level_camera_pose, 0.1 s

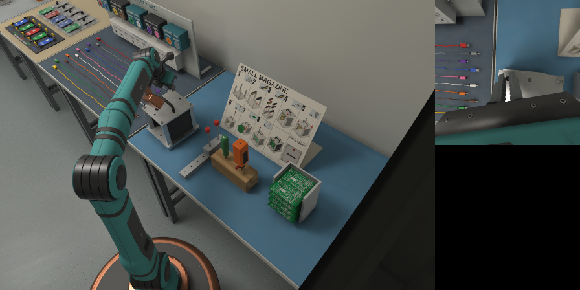R -281 954 1159, 22 91 36, 86 -1 -51, 10. Base. Camera 1142, -6 76 65, 100 8 0
R430739540522591536586499449010 B500500500

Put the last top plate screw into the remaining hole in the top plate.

R428741543521591537587500450000
